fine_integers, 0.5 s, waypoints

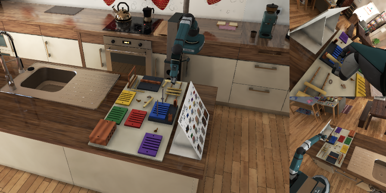R 126 -723 181, 1 6 -100, 5 -100 -6, 1, tips 18 34 106, 19 56 108, 7 45 63. Base. Camera 566 -2248 1227, -33 74 -59, 92 39 -2
12621,-72305,18119,-30836,-700,-232,94,1804,3438,10606,1876,5598,10758,669,4464,6279,0,0,0

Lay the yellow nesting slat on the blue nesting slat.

11581,-71983,6342,-30388,-558,-210,0,1865,3853,10411,1932,5201,10527,671,4472,6280,3,0,-2
